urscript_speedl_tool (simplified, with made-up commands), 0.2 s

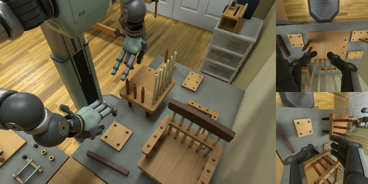R -116 560 315, 35 76 54, 41 -64 65, 46, tips 0 -32 145, 23 32 146, 0 32 146, -23 31 146. L -12 537 566, 0 100 0, 65 0 76, 26, tips 0 23 145, 23 -103 129, 0 -21 146, -23 -98 133. Base. Camera 823, 0 79 61, 100 0 0

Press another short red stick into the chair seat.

right: speedl(in_tool([-0.001, 0.002, 0.001, 0.00, 0.00, 0.00]), a=5)
right: rq_move(161)
right: set_thumb([0.000, 0.000, 0.000])
right: set_index([0.000, 0.000, 0.000])
right: set_middle([0.000, 0.000, 0.000])
right: set_ring([0.000, 0.000, 0.000])
left: speedl(in_tool([-0.005, 0.264, 0.098, 0.01, 0.00, 0.41]), a=5)
left: rq_move(201)
left: set_thumb([0.000, 0.000, 0.000])
left: set_index([0.000, 0.000, 0.000])
left: set_middle([0.000, 0.000, 0.000])
left: set_ring([0.000, 0.000, 0.000])
set_base([0.000, 0.000, 0.00])
